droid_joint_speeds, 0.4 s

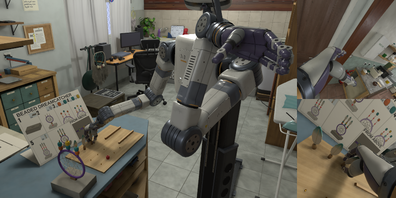R joints -2 28 -7 94 -10 -74 73, 468 -437 873, 3 -4 -100, 52 -86 5, 18, tips 15 32 123, 23 65 125, 6 65 125, -10 40 65, -22 39 59. L joints 61 6 4 139 -70 -106 54, 383 452 1522, 77 56 -30, 55 -83 -13, 96, tips 15 12 123, 21 -106 124, 4 -106 125, -13 -107 122, -28 -104 102. Torso joints 890. Base. Camera 764 723 1620, -47 -79 -39, -86 51 -1

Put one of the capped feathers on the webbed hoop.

[0.00, 0.00, 0.00, -0.01, 0.00, 0.01, 0.00, 0.76, -0.001, -0.020, 0.003, 0.000, 0.007, 0.000, 0.002, 0.006, 0.001, 0.000, 0.000, 0.005, 0.000, 0.000, 0.005, 0.00, 0.00, 0.00, 0.00, 0.00, 0.00, 0.00, 0.00, 0.000, 0.000, 0.000, 0.000, 0.000, 0.000, 0.000, 0.000, 0.000, 0.000, 0.000, 0.000, 0.000, 0.000, 0.000, 0.000, 0.000, 0.000, 0.000]
